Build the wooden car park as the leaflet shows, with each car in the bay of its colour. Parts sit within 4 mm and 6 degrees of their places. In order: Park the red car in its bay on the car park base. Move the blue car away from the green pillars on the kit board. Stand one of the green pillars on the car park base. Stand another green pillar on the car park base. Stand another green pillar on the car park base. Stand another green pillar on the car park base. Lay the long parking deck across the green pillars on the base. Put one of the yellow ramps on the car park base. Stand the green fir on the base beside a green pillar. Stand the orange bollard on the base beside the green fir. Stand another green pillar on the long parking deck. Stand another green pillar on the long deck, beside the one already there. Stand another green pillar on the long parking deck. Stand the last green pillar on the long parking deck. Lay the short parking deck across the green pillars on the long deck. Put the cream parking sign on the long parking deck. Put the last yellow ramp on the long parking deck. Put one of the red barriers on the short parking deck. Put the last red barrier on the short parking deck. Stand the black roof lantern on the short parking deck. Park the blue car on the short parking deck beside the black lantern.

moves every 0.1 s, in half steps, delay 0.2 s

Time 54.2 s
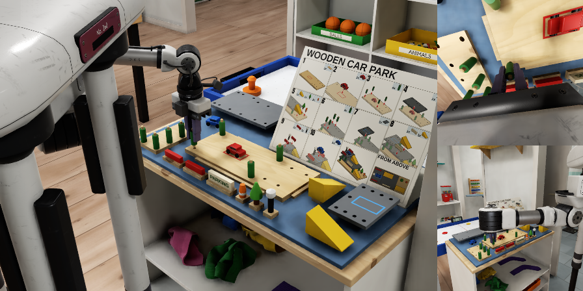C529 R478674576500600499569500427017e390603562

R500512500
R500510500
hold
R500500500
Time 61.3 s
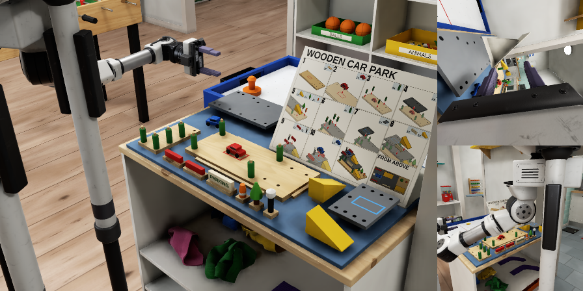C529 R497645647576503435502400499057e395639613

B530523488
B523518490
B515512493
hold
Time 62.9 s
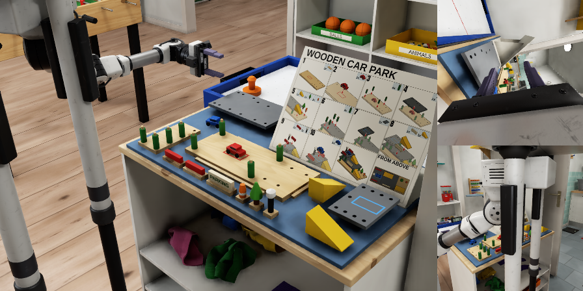C529 R499655661573502432502400499057e397641634

R522564483
R529532474
R531512472
R527504475
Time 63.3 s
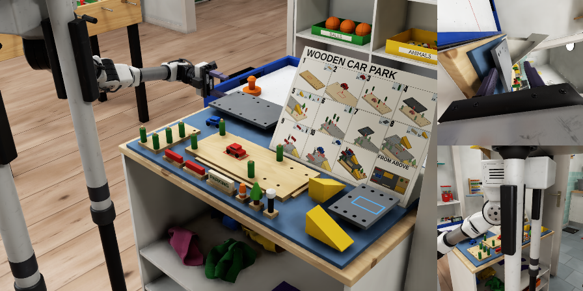C529 R504672659572502431502400499057e407644632

R516500484
hold
hold
R500500502500500500460
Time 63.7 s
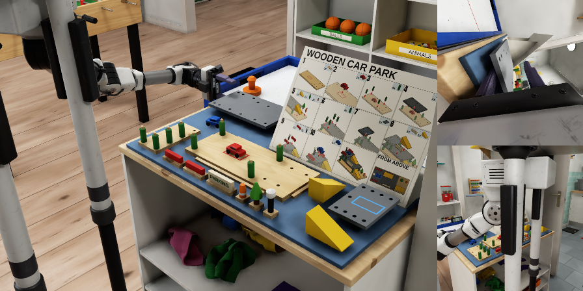C529 R508673655572503431502400499057e408647630

R500500500500500500460
R500500500500500500460
hold
R500500500500500500460
R500498500500500500462
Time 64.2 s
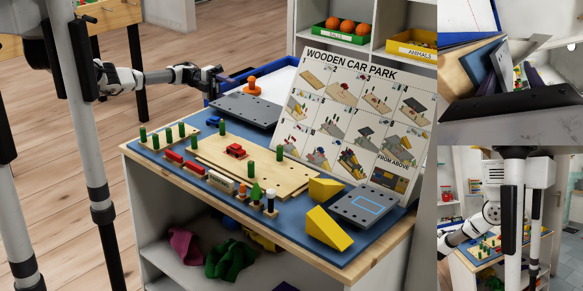C529 R508673655572503431502400498053e408647630

hold
hold
hold
R500488500
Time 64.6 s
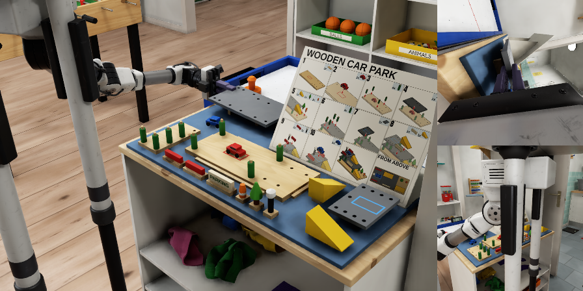C529 R508673655572503431502400498010e408647630

R500474500
R498454498
R493440493e465494506
R477448475e441508497
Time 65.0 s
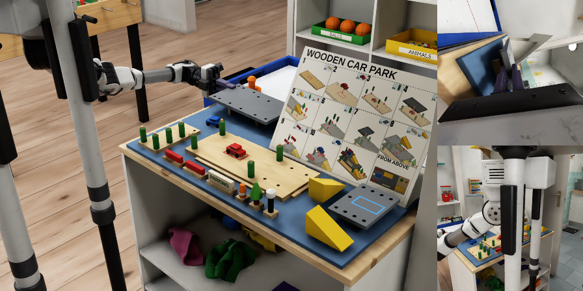C529 R508671655572504431503400498010e407646631

R458468455e425528481
R442488437e413544462
R437494425e411548450
R439498413e416548442
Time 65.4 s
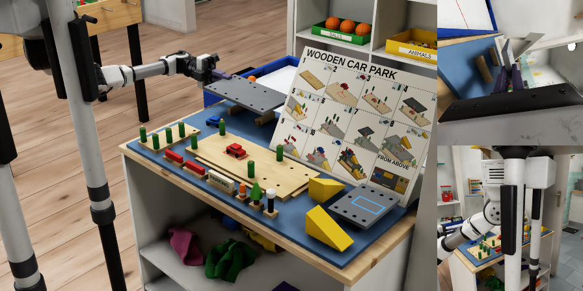C529 R504661650573504431503400498010e395648630

R448498408e426546436
R464498402e442544437
R479498396e456540439
R495498394e471534443
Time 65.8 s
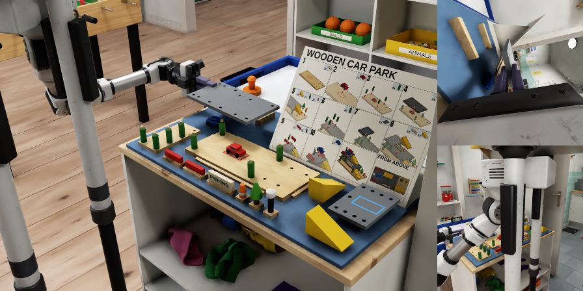C529 R492660632573504432503400498010e377658618

R509498394e482530450
R517498395e489526457
R518498399e491524461
R515502411e494518468
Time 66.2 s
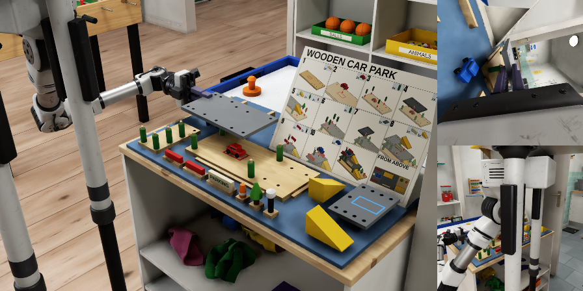C529 R490660610573503431503400498010e369665606

R511506428
R507514457
R504520481
R502514496
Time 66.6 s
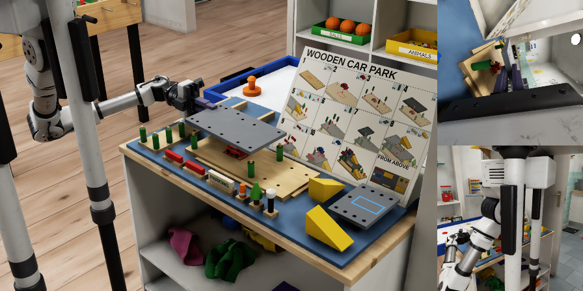C529 R494660592573503431502400498010e368669600

R500504498498500498500
hold
hold
R500500502
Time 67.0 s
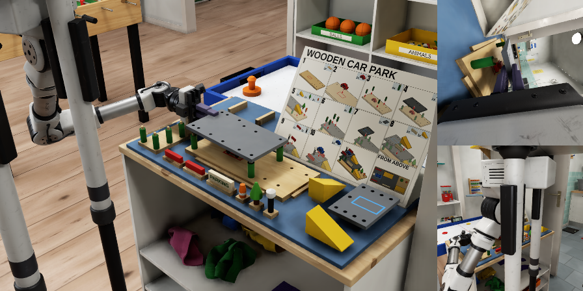C529 R494663589572503431502400498010e368670598

R500504502498500498500
R500508502498500496500
R500510502
R500510500
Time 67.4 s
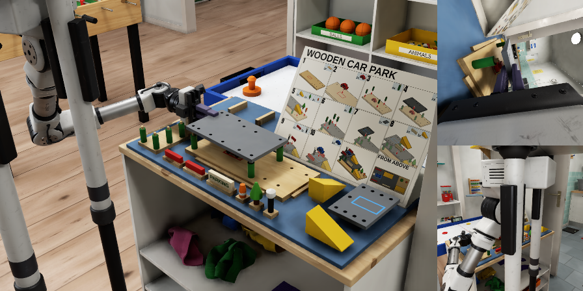C529 R494664589572503431502400498010e368670598

R500510500
R500510500
hold
hold
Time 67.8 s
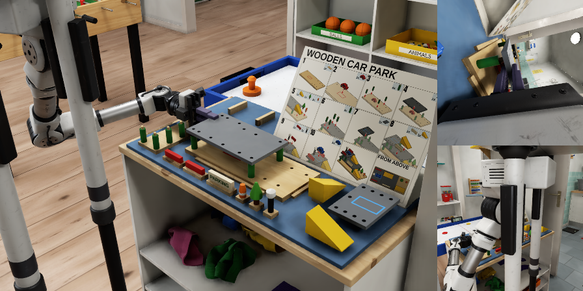C529 R494666590572502431501400498010e368671596

hold
R500500500500500500520
hold
hold
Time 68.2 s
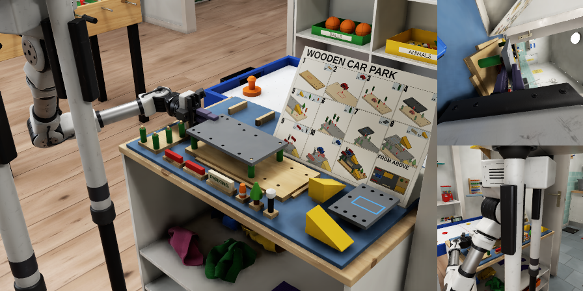C529 R494667590572502431501400499010e368671596

hold
hold
hold
hold
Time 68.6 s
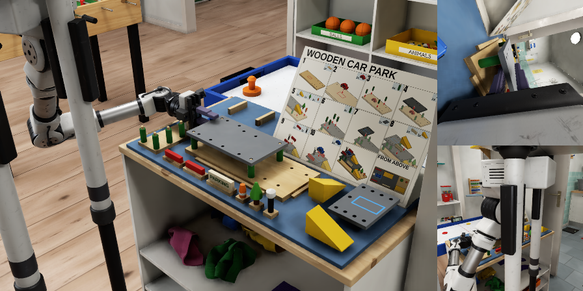C529 R494667590572502431501400499021e368671596

hold
R495500505
R482500516
R475496525
R473490525
R480470519
